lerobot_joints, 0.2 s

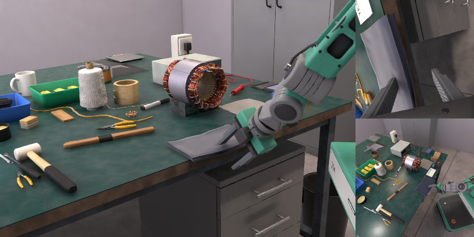R joints 3 -36 66 120 28 -6 126, 417 -179 754, 50 -50 -71, -50 50 -71, 66. Torso joints 405. Camera 382 785 1194, 17 -93 -33, -99 -16 -5
{"j1.pos": 2.9, "j2.pos": -35.9, "j3.pos": 66.4, "j4.pos": 120.2, "j5.pos": 28.5, "j6.pos": -6.4, "j7.pos": 126.4, "grip.pos": 60, "t1.pos": 405.0}

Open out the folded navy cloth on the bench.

{"j1.pos": 2.3, "j2.pos": -36.8, "j3.pos": 66.1, "j4.pos": 121.0, "j5.pos": 29.2, "j6.pos": -6.6, "j7.pos": 126.8, "grip.pos": 57, "t1.pos": 404.9}
